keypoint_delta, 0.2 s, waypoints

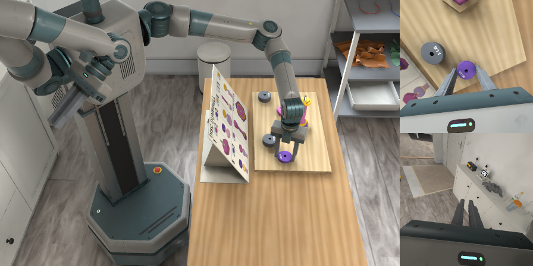R -431 755 787, -66 52 -55, -70 -16 69, 14. L 281 1256 1062, 0 100 0, 92 0 -40, 57. Base. Camera 1290, -4 72 69, 100 5 0

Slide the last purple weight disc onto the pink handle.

R500500500499500500499500500 L501456499490499505508499496 B500500500
